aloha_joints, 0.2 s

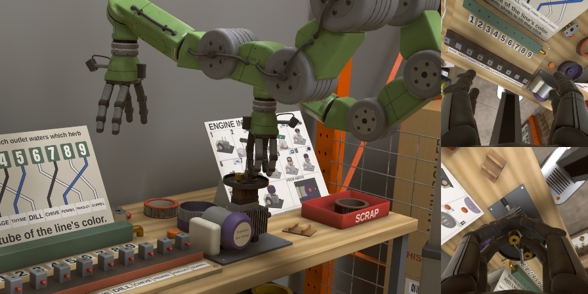R joints 12 -28 63 76 123 144 -18, 422 -269 193, 0 0 -100, -62 78 0, 18, tips 18 -17 147, 18 17 146, -18 18 146, -18 -19 146. L joints -15 34 51 25 125 142 -122, 628 50 332, 0 0 -100, 14 -99 0, 126, tips 18 74 147, 18 -74 147, -18 -74 147, -18 74 147. Torso joints 846. Base. Camera -265 1408 635, 42 -88 -21, -90 -44 5
[-0.264, 0.594, 0.891, 0.434, 2.174, 2.473, -2.130, 1.00, 0.018, 0.074, 0.147, 0.018, -0.074, 0.147, -0.018, -0.074, 0.147, -0.018, 0.074, 0.147, 0.206, -0.486, 1.106, 1.325, 2.140, 2.521, -0.308, 0.15, 0.018, -0.017, 0.147, 0.018, 0.017, 0.146, -0.018, 0.018, 0.146, -0.018, -0.019, 0.146, 0.846, 0.000, 0.000, 0.000]

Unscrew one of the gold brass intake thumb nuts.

[-0.264, 0.594, 0.891, 0.435, 2.174, 2.473, -2.130, 1.00, 0.018, 0.074, 0.147, 0.018, -0.074, 0.147, -0.018, -0.074, 0.147, -0.018, 0.074, 0.147, 0.194, -0.466, 1.041, 1.391, 2.100, 2.571, -0.004, 0.09, 0.018, -0.013, 0.147, 0.018, 0.013, 0.146, -0.018, 0.013, 0.146, -0.018, -0.014, 0.146, 0.846, 0.000, 0.000, 0.000]
